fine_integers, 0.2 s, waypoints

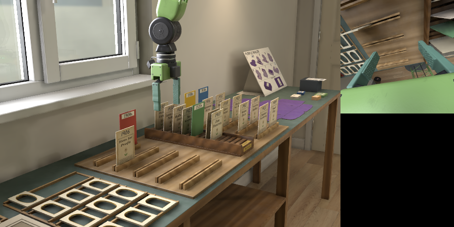R 776 11 201, 0 0 -100, -25 -97 0, 104. Camera 326 1229 489, 33 -91 -24, -94 -34 -2
77587,1053,20106,31138,-3927,-67,10400

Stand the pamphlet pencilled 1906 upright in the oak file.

81018,5272,19831,31174,-3933,-10,10400
